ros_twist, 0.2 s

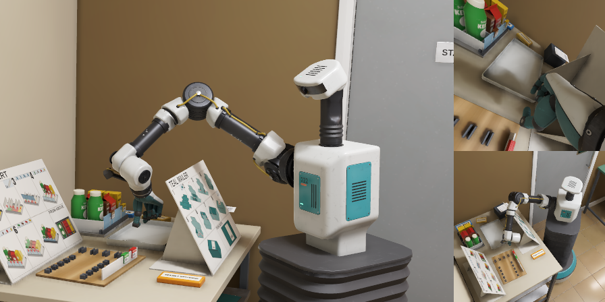R 368 -454 948, 4 -6 -100, -79 -61 1, 20, tips 17 22 106, 17 71 107, 6 44 74, -10 41 66, -22 39 59. Base. Camera 1229 1236 1470, -56 -81 -14, -83 56 5

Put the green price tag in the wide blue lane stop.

twist: {linear: {x: 0.008, y: 0.000, z: -0.003}, angular: {x: -0.01, y: 0.01, z: 0.00}}
gripper: {position: 0.020}
thumb: {thumb_x: 0.000, thumb_y: 0.000, thumb_z: 0.000}
index: {index_x: 0.000, index_y: 0.000, index_z: 0.000}
middle: {middle_x: 0.000, middle_y: 0.000, middle_z: 0.000}
ring: {ring_x: 0.000, ring_y: 0.000, ring_z: 0.000}
little: {little_x: 0.000, little_y: 0.000, little_z: 0.000}
cmd_vel: {linear: {x: 0.187, y: 0.174}, angular: {z: 0.05}}
